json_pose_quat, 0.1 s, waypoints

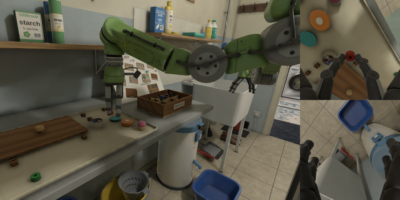R 292 -584 62, 0 0 -100, 68 73 0, 126, tips 18 -74 147, 18 74 147, -18 74 147, -18 -74 147. L 481 351 112, -2 2 -100, -75 66 3, 126, tips 18 101 130, 18 -103 128, -18 -16 155, -18 18 156. Base. Camera 7 697 331, 63 -71 -31, -74 -67 5
{"right": {"position": [0.292, -0.584, 0.062], "rotation": [0.001, -0.368, -0.930, -0.001], "gripper": 0.126, "thumb": [0.018, -0.074, 0.147], "index": [0.018, 0.074, 0.147], "middle": [-0.018, 0.074, 0.147], "ring": [-0.018, -0.074, 0.147]}, "left": {"position": [0.481, 0.351, 0.112], "rotation": [0.005, 0.413, -0.910, -0.016], "gripper": 0.126, "thumb": [0.018, 0.101, 0.130], "index": [0.018, -0.103, 0.128], "middle": [-0.018, -0.016, 0.155], "ring": [-0.018, 0.018, 0.156]}, "base": [0.000, 0.000, 0.000]}

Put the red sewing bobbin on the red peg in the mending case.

{"right": {"position": [0.292, -0.583, 0.062], "rotation": [0.001, -0.365, -0.931, -0.001]}, "left": {"position": [0.491, 0.318, 0.112], "rotation": [0.006, 0.430, -0.903, -0.011], "thumb": [0.018, 0.102, 0.129], "middle": [-0.018, -0.015, 0.155], "ring": [-0.018, 0.017, 0.155]}, "base": [0.001, 0.000, 0.000]}
